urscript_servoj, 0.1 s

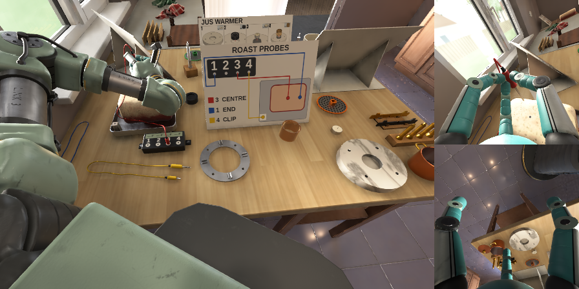R joints 113 81 -85 118 -132 147 96, 334 -429 1123, 0 0 -100, 42 91 0, 142, tips 0 -82 147, 71 41 147, -71 41 147. L joints 100 59 -127 114 71 -155 -84, 527 540 1106, 47 88 4, 88 -47 0, 8, tips 0 15 147, 7 -7 145, -8 -7 144. Torso joints 388. Base. Head 25 51. Camera 94 33 1416, 57 27 -78, 43 -90 0
servoj([1.9675, 1.4154, -1.4835, 2.0607, -2.3054, 2.5578, 1.6835]) # right
rq_move(0) # right
set_thumb([0.000, -0.082, 0.147]) # right
set_index([0.071, 0.041, 0.147]) # right
set_middle([-0.071, 0.041, 0.147]) # right
servoj([1.7510, 1.0244, -2.2170, 1.9958, 1.2335, -2.7062, -1.4602]) # left
rq_move(241) # left
set_thumb([0.000, 0.015, 0.147]) # left
set_index([0.007, -0.007, 0.145]) # left
set_middle([-0.008, -0.007, 0.144]) # left
set_torso([0.388])
set_base([0.000, 0.000, 0.0000])
set_head([0.4415, 0.8895])

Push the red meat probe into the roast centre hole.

servoj([1.9657, 1.4153, -1.4828, 2.0617, -2.3043, 2.5559, 1.6861]) # right
servoj([1.6912, 1.0293, -2.1990, 1.9800, 1.2192, -2.7172, -1.4279]) # left
rq_move(255) # left
set_thumb([0.000, 0.010, 0.144]) # left
set_index([0.006, -0.004, 0.143]) # left
set_middle([-0.007, -0.004, 0.143]) # left
set_base([0.000, 0.000, -0.0004])
